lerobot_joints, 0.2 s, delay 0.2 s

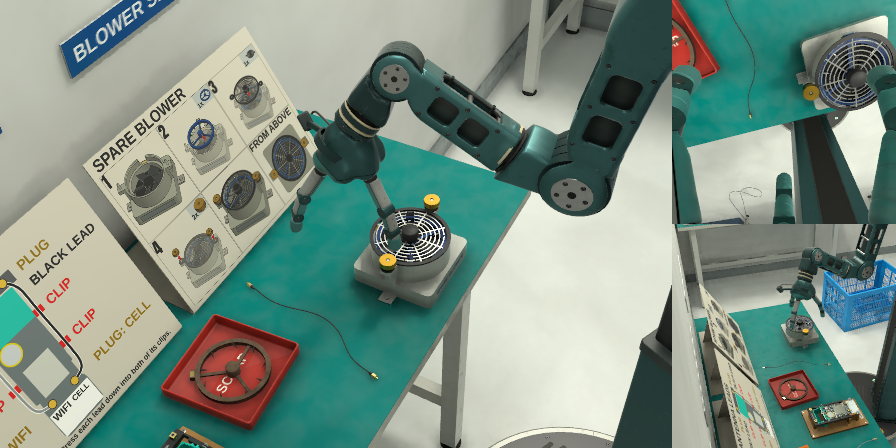R joints -33 4 118 21 -87 151, 358 228 209, 0 0 -100, -39 -92 0, 148, tips 0 -85 153, 73 42 153, -73 42 153. Torso joints 837. Camera -400 712 1076, 61 -36 -70, -57 -82 -7
{"j1.pos": -32.8, "j2.pos": 3.7, "j3.pos": 117.6, "j4.pos": 21.5, "j5.pos": -86.8, "j6.pos": 151.1, "grip.pos": 100, "thumb_x.pos": 0.0, "thumb_y.pos": -84.6, "thumb_z.pos": 152.7, "index_x.pos": 73.2, "index_y.pos": 42.3, "index_z.pos": 152.5, "middle_x.pos": -72.6, "middle_y.pos": 41.9, "middle_z.pos": 152.7, "t1.pos": 837.1}

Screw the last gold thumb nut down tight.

{"j1.pos": -34.4, "j2.pos": 6.9, "j3.pos": 116.1, "j4.pos": 22.3, "j5.pos": -89.0, "j6.pos": 150.4, "grip.pos": 100, "thumb_x.pos": 0.0, "thumb_y.pos": -84.5, "thumb_z.pos": 152.7, "index_x.pos": 73.4, "index_y.pos": 41.7, "index_z.pos": 152.6, "middle_x.pos": -72.6, "middle_y.pos": 41.8, "middle_z.pos": 152.8, "t1.pos": 837.1}
